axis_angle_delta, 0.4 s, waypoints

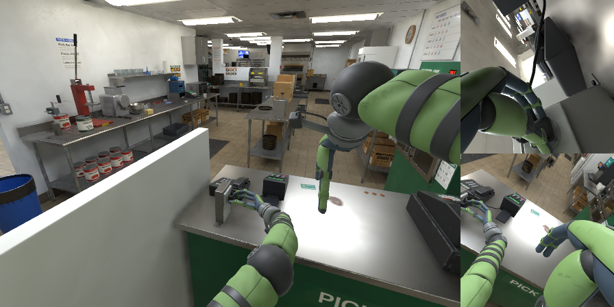R 521 -15 1396, 0 0 -100, 100 0 0, 118, tips 15 -28 141, 23 110 144, 6 110 144. L 857 311 1073, -4 100 -4, -100 -5 -8, 34, tips 14 -19 147, 23 -67 144, 6 -69 144. Camera 62 32 1659, 86 32 -39, 35 -94 0

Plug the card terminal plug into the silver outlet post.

right position: 0.0 -0.1 0.0
left position: -0.1 0.0 -0.1; rotation: -0.69 0.28 0.66 0.4; gripper: 2.0; thumb: 0.0 -0.6 0.0; index: -0.1 0.4 -0.1; middle: 0.0 0.3 -0.1
